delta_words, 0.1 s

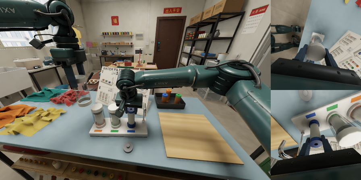R -21 307 356, 4 94 35, -99 0 11, 36. L -226 135 336, 0 100 -1, -2 1 100, 55. Base. Head -5 28. Camera 433, 0 46 89, 100 0 0

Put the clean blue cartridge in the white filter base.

R down 7 close 36 L right 0 close 10
